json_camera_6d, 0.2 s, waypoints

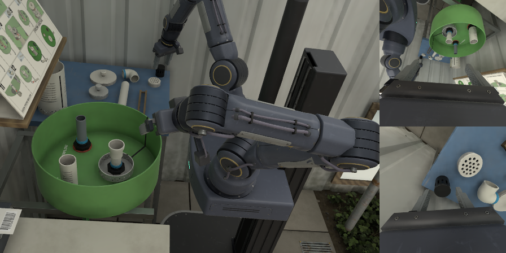R -128 -285 1766, -27 64 72, -73 35 -58, 60. L -50 -2 896, -36 14 92, -91 15 -38, 110. Base. Camera 1749, 13 -77 -63
{"right": {"position": [-0.128, -0.285, 1.766], "rotation": [0.624, 0.684, -0.378, -0.733, 0.346, -0.585], "gripper": 0.060}, "left": {"position": [-0.050, -0.002, 0.896], "rotation": [0.194, 0.979, -0.069, -0.913, 0.154, -0.378], "gripper": 0.110}, "base": [0.000, 0.000, 0.000]}

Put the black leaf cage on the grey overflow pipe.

{"right": {"position": [-0.135, -0.265, 1.787], "rotation": [0.623, 0.687, -0.373, -0.734, 0.350, -0.582], "gripper": 0.060}, "left": {"position": [-0.051, -0.002, 0.896], "rotation": [0.194, 0.979, -0.068, -0.913, 0.155, -0.377], "gripper": 0.110}, "base": [0.000, 0.000, 0.000]}
